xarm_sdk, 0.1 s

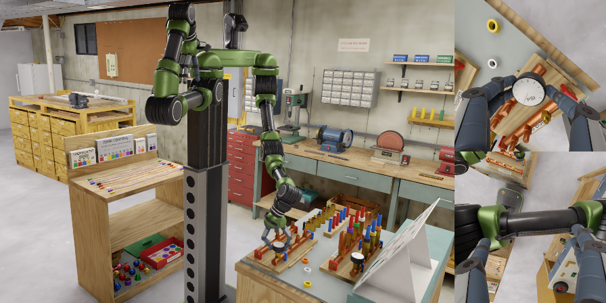R 143 -381 1643, 0 0 -100, 39 -92 0, 126, tips 0 -75 146, 12 74 147, -12 74 147. L 475 -198 976, 16 9 -98, -83 -53 -18, 44, tips 0 31 145, 12 -30 146, -12 -30 146. Base. Camera 1121 -1327 1733, -61 74 -27, 76 64 3
right.set_servo_cartesian([143.4, -380.9, 1642.7, -179.8, -0.2, 22.7])
right.set_gripper_position(850)
right.move_thumb(0.0, -74.9, 145.6)
right.move_index(11.5, 73.6, 146.7)
right.move_middle(-11.5, 73.6, 146.7)
left.set_servo_cartesian([475.1, -197.7, 976.2, -169.7, -0.6, -57.8])
left.set_gripper_position(295)
left.move_thumb(0.0, 31.1, 144.8)
left.move_index(11.5, -29.8, 146.2)
left.move_middle(-11.5, -29.5, 146.3)
base.move(0.0, 0.0, 0.0)

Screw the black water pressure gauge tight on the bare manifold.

right.set_servo_cartesian([143.6, -380.9, 1642.6, -179.8, -0.2, 22.7])
left.set_servo_cartesian([475.9, -196.7, 977.2, -169.9, -0.1, -93.8])
left.set_gripper_position(197)
left.move_thumb(0.0, 14.3, 140.1)
left.move_index(11.5, -18.3, 143.4)
left.move_middle(-11.5, -18.0, 143.5)
